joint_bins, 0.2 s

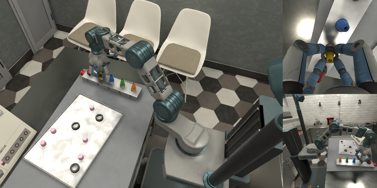R joints 23 1 37 70 0 73 -85, 644 -252 96, 0 0 -100, 47 88 0, 36, tips 0 -28 157, 28 0 157, 0 27 158, -28 0 157. Torso joints 583. Base. Camera 228 496 993, 13 -59 -79, -96 -28 5

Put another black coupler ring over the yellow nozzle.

128 128 129 133 127 122 128 34 128 128 128 128 128 128 128 128 128 128 128 128 128 128 128 128
